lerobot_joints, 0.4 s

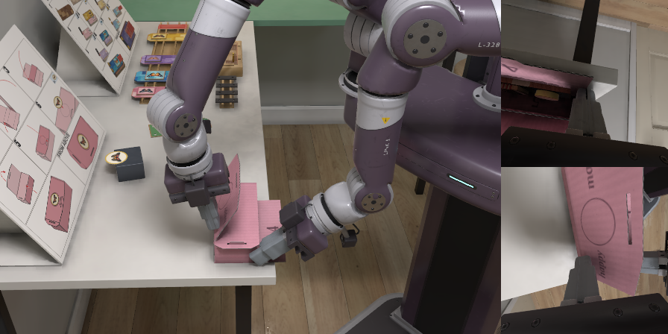R joints 3 41 13 93 4 46 -59, 441 -201 77, -22 6 -97, -77 60 21, 0. L joints -46 38 41 101 6 -51 1, 398 -128 20, 60 -49 -64, 63 78 -1, 0. Torso joints 674. Base. Camera 874 397 726, -53 -61 -59, -76 65 1
{"right_j1.pos": 3.4, "right_j2.pos": 40.8, "right_j3.pos": 13.2, "right_j4.pos": 92.7, "right_j5.pos": 3.9, "right_j6.pos": 46.3, "right_j7.pos": -58.7, "right_grip.pos": 0, "left_j1.pos": -45.6, "left_j2.pos": 38.5, "left_j3.pos": 41.4, "left_j4.pos": 101.0, "left_j5.pos": 6.4, "left_j6.pos": -51.2, "left_j7.pos": 0.6, "left_grip.pos": 0, "t1.pos": 673.7, "forward.pos": 0.0, "left.pos": 0.0, "turn_left.pos": 0.0}

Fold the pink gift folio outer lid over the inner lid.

{"right_j1.pos": 9.0, "right_j2.pos": 43.4, "right_j3.pos": 14.1, "right_j4.pos": 91.5, "right_j5.pos": 12.0, "right_j6.pos": 47.9, "right_j7.pos": -70.5, "right_grip.pos": 0, "left_j1.pos": -45.8, "left_j2.pos": 38.6, "left_j3.pos": 41.3, "left_j4.pos": 100.7, "left_j5.pos": 7.1, "left_j6.pos": -51.0, "left_j7.pos": 0.4, "left_grip.pos": 0, "t1.pos": 673.5, "forward.pos": 0.0, "left.pos": 0.0, "turn_left.pos": 0.0}
